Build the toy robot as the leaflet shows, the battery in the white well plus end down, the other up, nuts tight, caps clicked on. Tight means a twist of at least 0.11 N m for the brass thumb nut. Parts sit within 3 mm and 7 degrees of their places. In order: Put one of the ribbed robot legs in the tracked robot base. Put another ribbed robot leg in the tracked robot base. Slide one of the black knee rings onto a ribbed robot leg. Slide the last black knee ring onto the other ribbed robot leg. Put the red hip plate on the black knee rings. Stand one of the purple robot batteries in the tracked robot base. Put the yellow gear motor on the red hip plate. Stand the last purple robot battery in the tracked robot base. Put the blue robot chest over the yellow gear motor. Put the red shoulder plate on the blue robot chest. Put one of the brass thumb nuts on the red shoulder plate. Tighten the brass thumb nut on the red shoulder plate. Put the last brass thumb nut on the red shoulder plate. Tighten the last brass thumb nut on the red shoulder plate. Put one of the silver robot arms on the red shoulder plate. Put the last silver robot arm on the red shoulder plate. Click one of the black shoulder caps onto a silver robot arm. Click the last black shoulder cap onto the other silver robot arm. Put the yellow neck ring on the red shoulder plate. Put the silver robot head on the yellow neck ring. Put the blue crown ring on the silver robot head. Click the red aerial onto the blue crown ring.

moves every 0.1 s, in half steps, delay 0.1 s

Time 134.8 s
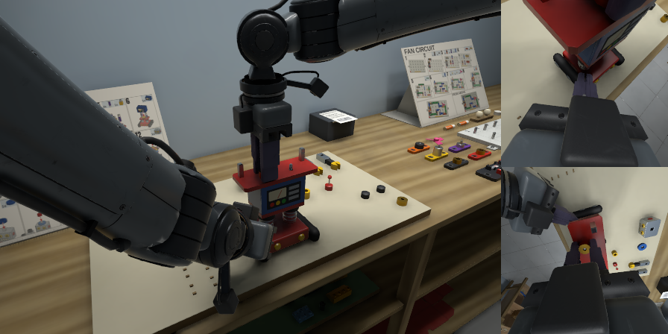C528 R504566362500600500460500592029e590493345 L501594354530566569592500461002e459484271

R501498502500400500500
R503500500500398500500
R500500500500396500500
R500500500500396500500
R500500500500396500500
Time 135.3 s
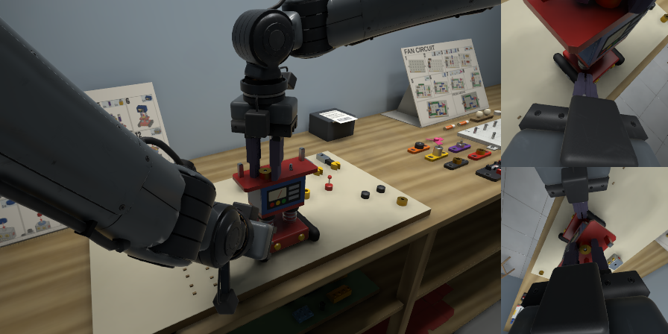C528 R504566362500600500402500522027e587492353 L501594354530566569592500461002e459484271

R502500499499404498487e481494536
R500500500499446498500
R499500498497496500500
R499500498500548500500
R500500500500588500500
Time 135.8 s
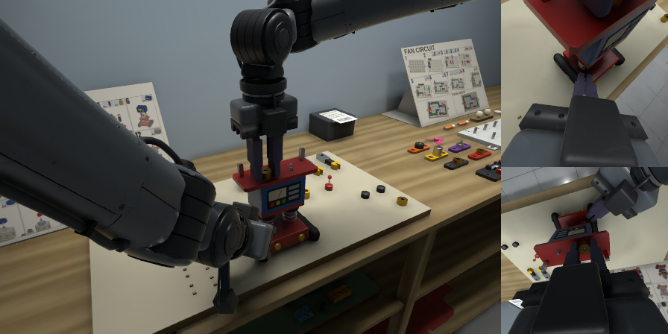C528 R504566362500600500408500461021e584491360 L501594354530566569592500461002e459484271

R502500499500604500500
R502500499500606500500
R500500497500606500490
R499500498500606500500
R499500498500606500500
